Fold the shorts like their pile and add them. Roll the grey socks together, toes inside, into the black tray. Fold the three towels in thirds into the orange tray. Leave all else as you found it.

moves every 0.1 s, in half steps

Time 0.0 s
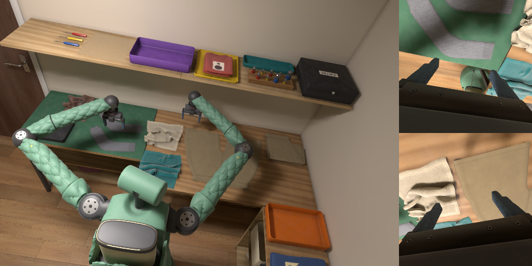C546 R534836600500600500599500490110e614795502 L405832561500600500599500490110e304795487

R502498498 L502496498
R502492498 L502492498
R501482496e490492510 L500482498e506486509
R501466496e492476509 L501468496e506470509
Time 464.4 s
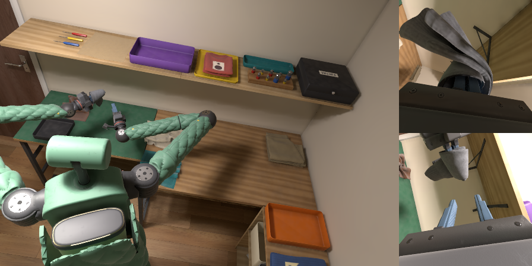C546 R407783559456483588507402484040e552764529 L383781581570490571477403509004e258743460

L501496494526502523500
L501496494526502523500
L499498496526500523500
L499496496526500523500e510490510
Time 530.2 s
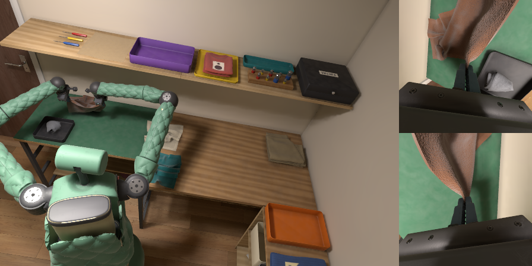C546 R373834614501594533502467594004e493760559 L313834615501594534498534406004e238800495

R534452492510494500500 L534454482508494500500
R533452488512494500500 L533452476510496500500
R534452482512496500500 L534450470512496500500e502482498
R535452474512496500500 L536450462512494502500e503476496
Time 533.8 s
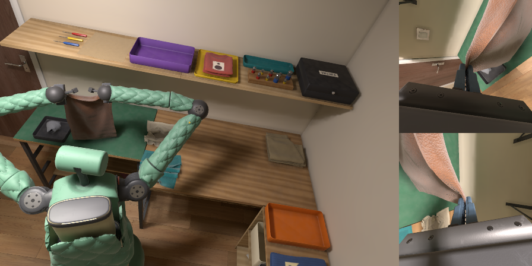C546 R399767570482564574485423562004e535739521 L340767555482564574516577438004e236764475

R498496498e493498503 L498498498
Re493498503
hold
hold
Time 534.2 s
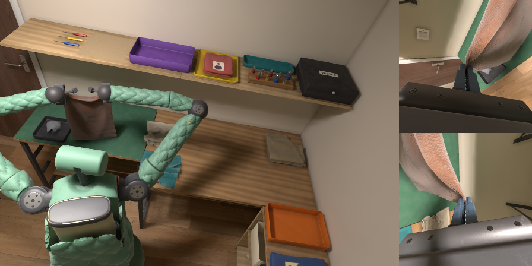C546 R399767570482564574485423562004e535738521 L340767555482564574516577438004e236765474

hold
hold
hold
hold
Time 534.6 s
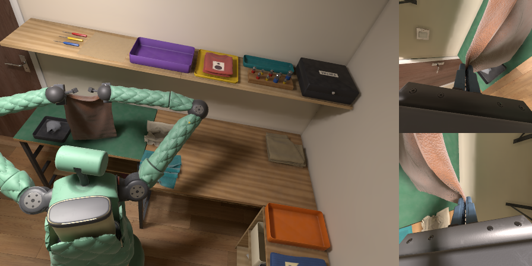C546 R399767570482564574485423562004e535738521 L340767555482564574516576438004e236765474

hold
hold
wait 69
R501494496 L501494496502500500500
R503488494 L501488496502502500500
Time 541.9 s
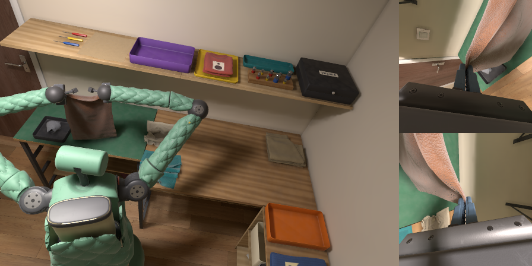C546 R399766570482564574485423562004e535738521 L340766555482564575515577438004e236765474

R505478493504502501500 L503478496504504501500
R506472489504506501500 L503470494504504501500
R509468485504506501500 L503464494506506501500e501492494
R509466483506506499500 L503462494506506501500
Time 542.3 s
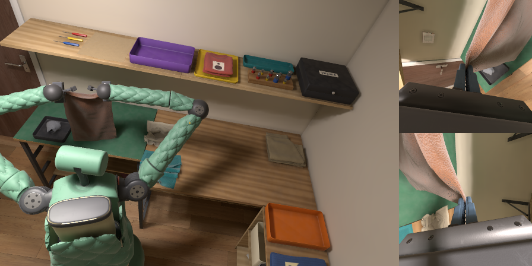C546 R400762568483563576487422561004e535736519 L340761555484562576513578439004e236763473

R512466482506506501500 L505464495506506501500
R512470482506506501500e498488487 L505470495506508501500
R514476482506506501500e499488486 L507476495506508501500
R514480478506508501500 L507482493506508501500
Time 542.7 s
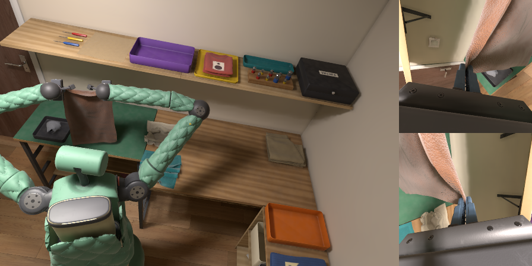C546 R403755564487559580491419558004e535733515 L342755554488559580509581442004e236762472

R515484476504510501500 L507486493504508501500
R515488476502510500500 L507488493504510501500
R517488475502510500500 L511490494504510501500
R517488473504510501500 L513492494502510500500
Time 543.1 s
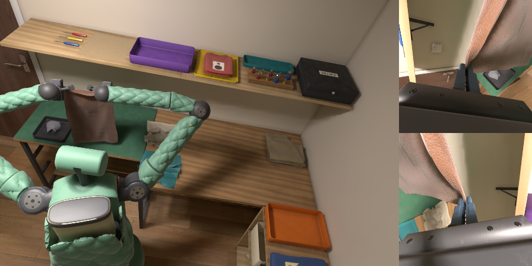C546 R407753559493558581495418558004e536731512 L344753553493557582504582443004e235763471

R520490471504510501500 L513492494502510500500
R520492467502512500500 L514492492504510501500
R518494469502512500500e499488486 L514492492504510501500
R515494472502508498500e498490487 L511494494502508500500
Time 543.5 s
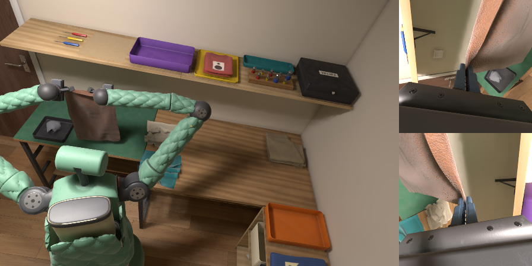C546 R411752553499556583500417556004e536729508 L346752552499556583500583444004e235764471

R512496480502506500500e499496494 L509496496502506500500
R508498487 L507496497
hold
hold
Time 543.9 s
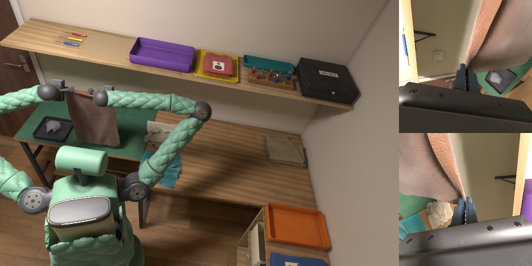C546 R412752551501556583501417556004e537728506 L347752552501556583499583444004e235764471

hold
R501496496
hold
hold
